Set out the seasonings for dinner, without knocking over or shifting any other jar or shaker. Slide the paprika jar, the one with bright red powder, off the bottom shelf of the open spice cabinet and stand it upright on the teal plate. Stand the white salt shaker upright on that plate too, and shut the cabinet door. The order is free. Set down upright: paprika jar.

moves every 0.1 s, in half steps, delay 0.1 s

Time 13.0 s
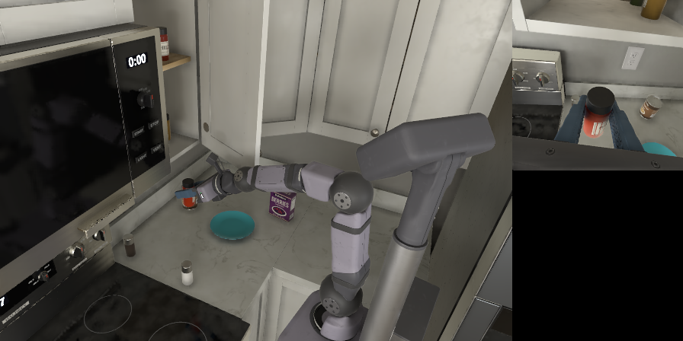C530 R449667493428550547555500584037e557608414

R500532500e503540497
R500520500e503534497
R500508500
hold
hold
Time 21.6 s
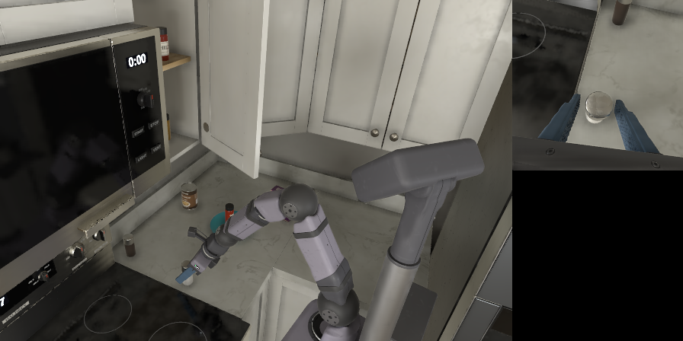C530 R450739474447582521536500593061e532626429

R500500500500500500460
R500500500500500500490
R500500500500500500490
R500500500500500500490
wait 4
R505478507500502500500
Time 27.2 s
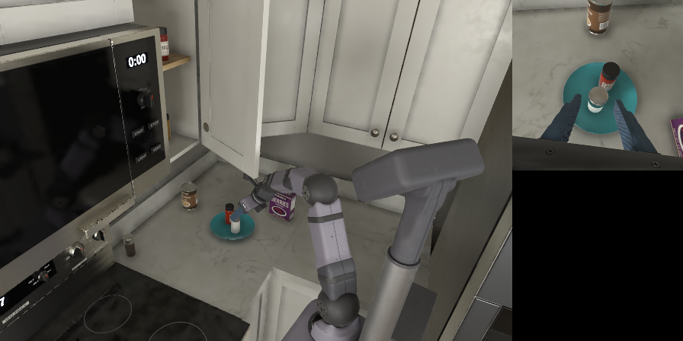C530 R494720537458581540569500573058e547628447

R515396473501476502500
R513396472501474502489
R510398470503472503500
R509398469503472503478
R509398467503472503500
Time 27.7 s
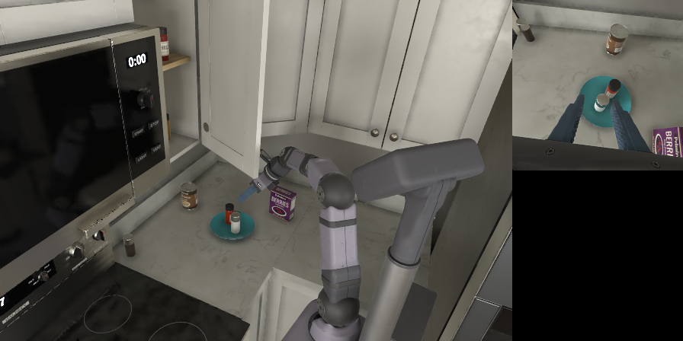C530 R498692529447579531549499587035e555622436

R506396466503470503488
R505398464504470505500
R507398463504470505488
R508398460505470507500
R508400459507472506490
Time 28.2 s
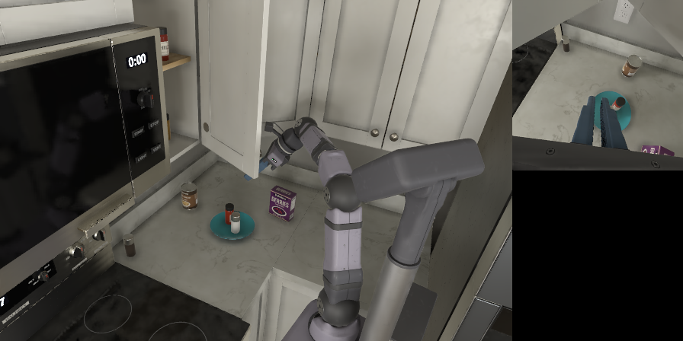C530 R500663519438576518524496597010e558620432

R511402455507472506500
R512404453507472506500
R513416455507476506500
R509432456507480506500
R491458460506486504500
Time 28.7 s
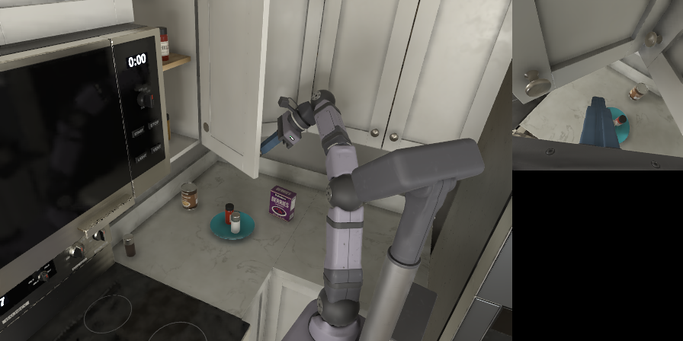C530 R503638506431572507500490599000e560620433

R474480465
R464494467
R459500466
R452500463500504500500
R441500456500506500500
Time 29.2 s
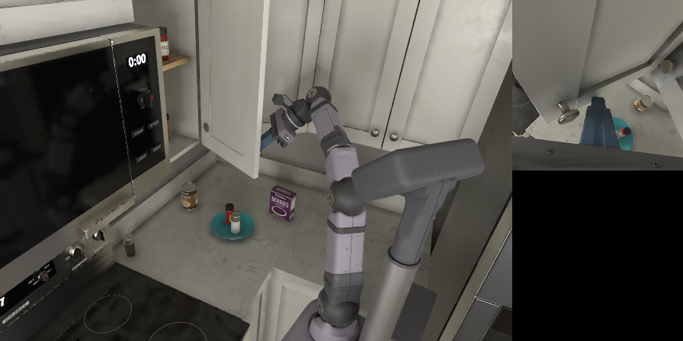C530 R496634497430571506496487599000e559619427

R422500453500508500500
R413500456498510501500
R408500466498510501500
R407500475500508500500
R413500486501508502500
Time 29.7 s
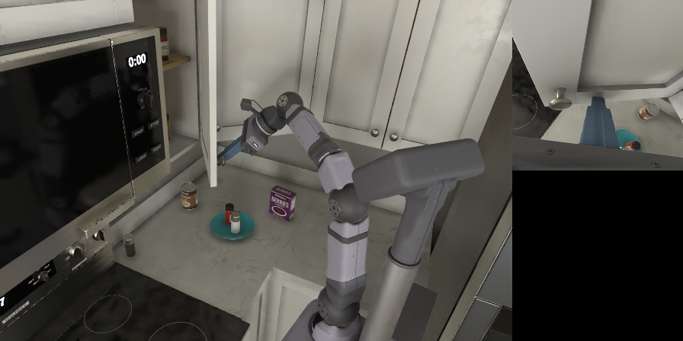C530 R474634486431571512505488599000e558617418

R424498492499506503500
R442498500499506503500
R457500506
R464500505501504502500
R464500507500504500500
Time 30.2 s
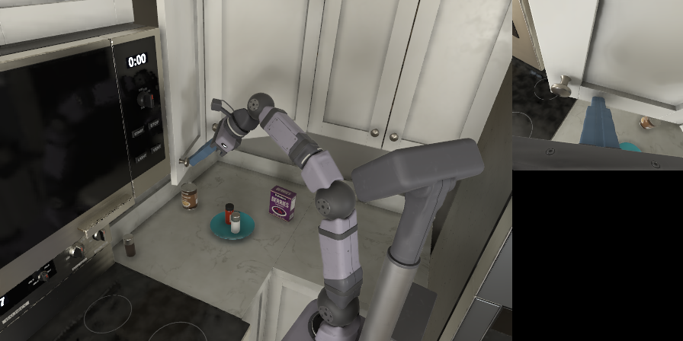C530 R457634484431571516511488599000e551618422

R464500507500504500500
R463500510501504502500
R468500510
R471498509500502500500
R483500506500502500500
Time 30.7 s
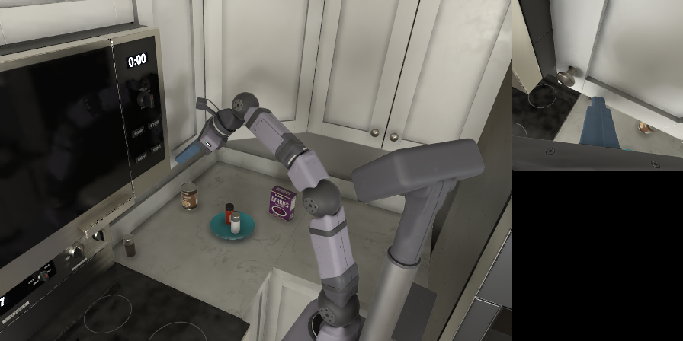C530 R448634487432571518514488598000e544621427

hold
hold
hold
R521504492
R547508482
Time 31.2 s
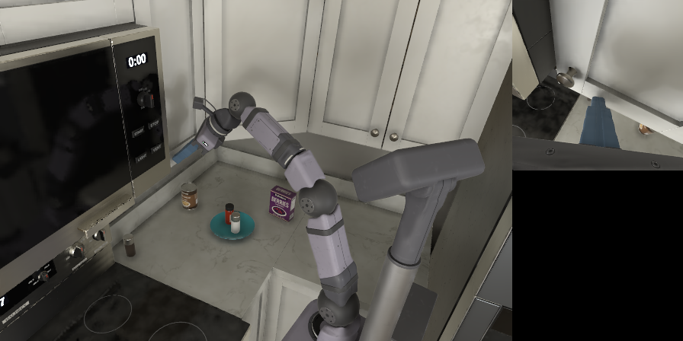C530 R447634487432571519515488598000e542622428

R571510473
R583518471500500500540
R583530475
R574536480499500498540
R559532486499500498531
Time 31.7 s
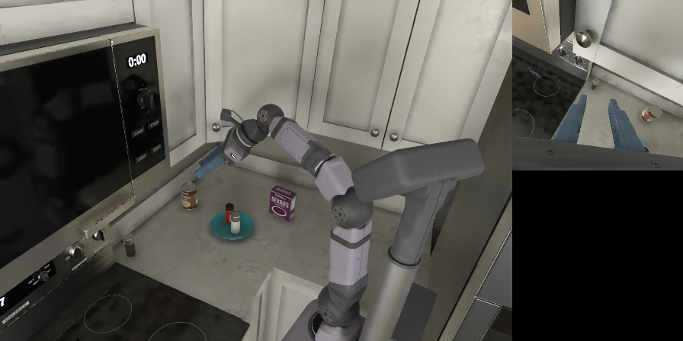C530 R467639481431570519515488598048e559617414

R543524490
R524514495
hold
hold
hold
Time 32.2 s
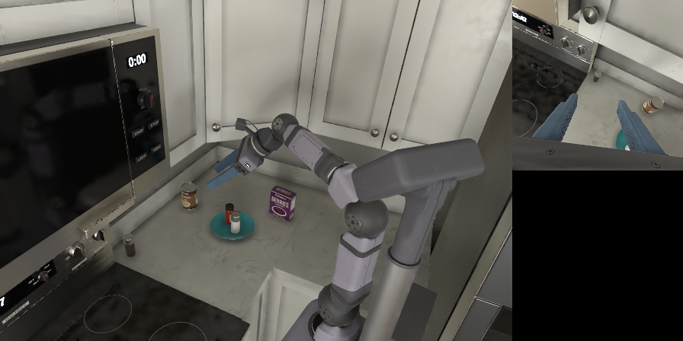C530 R475644479432570519515488598070e565616406

hold
hold
hold
hold
hold
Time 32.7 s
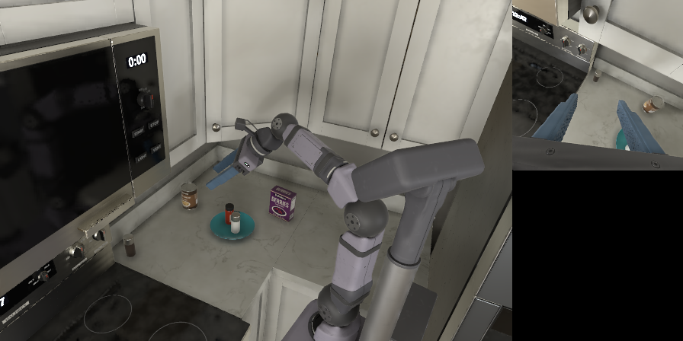C530 R474644479432571519515488598070e565616407

hold
hold
hold
hold
hold
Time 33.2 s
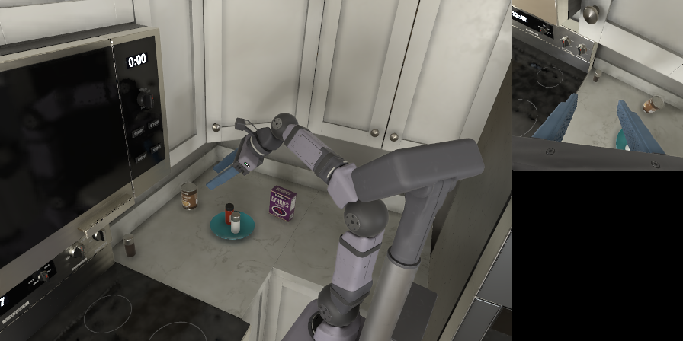C530 R474644479432571519515488598070e565616407

done
